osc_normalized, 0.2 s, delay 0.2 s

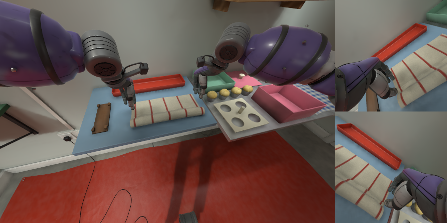R 533 -236 91, -18 0 -98, 98 0 -18, 23, tips 15 28 125, 21 65 125, 4 65 125, -12 66 122. L 530 46 91, -17 0 -99, -99 0 17, 22, tips 15 -28 124, 21 -65 125, 4 -65 125, -12 -66 121. Base. Camera 191 -18 398, 65 -15 -75, -23 -97 0

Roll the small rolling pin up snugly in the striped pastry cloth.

[0.000, 0.000, 0.000, 0.000, 0.000, 0.000, 0.53, 0.000, 0.000, 0.000, 0.000, 0.000, 0.000, 0.000, 0.000, 0.000, 0.000, 0.000, 0.000, 0.000, 0.000, 0.000, 0.000, 0.000, 0.000, 0.13, 0.161, -0.232, -0.166, 0.024, -0.279, -0.123, -0.001, -0.342, -0.082, -0.020, -0.283, -0.035, 0.000, 0.000, 0.000]
